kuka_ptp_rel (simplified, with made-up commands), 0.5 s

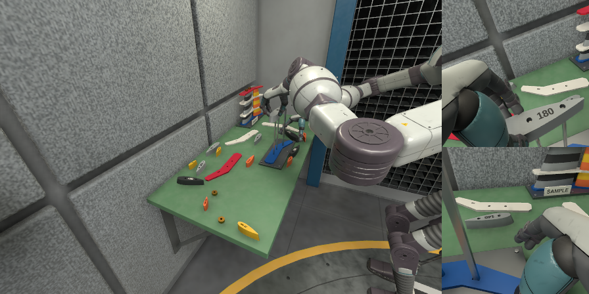R joints 76 54 -72 121 21 -65 110, 696 -124 861, 22 46 -86, 90 -43 0, 119, tips 22 -14 152, 34 130 154, 9 130 154. L joints 100 47 -68 116 55 -76 71, 738 88 1077, 3 -26 -97, -100 -1 -3, 30, tips 22 -34 153, 33 -85 155, 9 -85 154. Torso joints 457. Base. Camera 462 1007 1422, 48 -73 -49, -85 -51 -8

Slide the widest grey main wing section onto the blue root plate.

R: PTP_REL {A1 -0.01, A2 -0.01, A3 -0.01, A4 0.06, A5 -0.04, A6 -0.06, A7 0.03}
L: PTP_REL {A1 1.11, A2 -1.11, A3 -0.98, A4 0.24, A5 -1.10, A6 -2.68, A7 -0.62}
L: GRIP(15.4)
